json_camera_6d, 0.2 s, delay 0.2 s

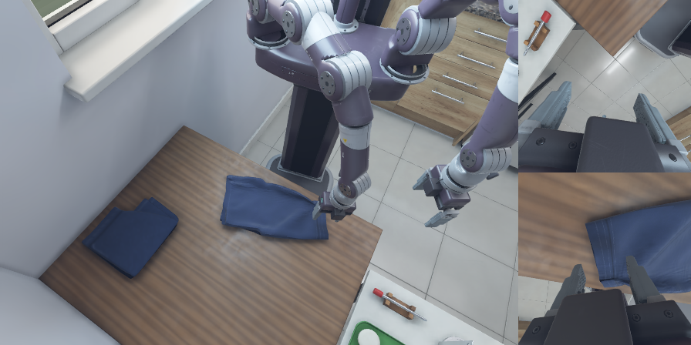R 215 138 959, -13 50 86, -99 -10 -9, 62. L 429 83 772, -3 51 86, -3 -86 51, 94. Base. Camera 957, 3 -51 -86
{"right": {"position": [0.215, 0.138, 0.959], "rotation": [-0.042, 0.861, -0.506, -0.991, -0.102, -0.090], "gripper": 0.062}, "left": {"position": [0.429, 0.083, 0.772], "rotation": [-0.999, 0.011, -0.038, -0.029, -0.861, 0.507], "gripper": 0.094}, "base": [0.000, 0.000, 0.000]}

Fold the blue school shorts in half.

{"right": {"position": [0.214, 0.151, 0.979], "rotation": [-0.042, 0.860, -0.509, -0.991, -0.100, -0.088], "gripper": 0.062}, "left": {"position": [0.430, 0.083, 0.772], "rotation": [-0.999, 0.011, -0.039, -0.029, -0.862, 0.507], "gripper": 0.094}, "base": [0.000, 0.000, 0.000]}
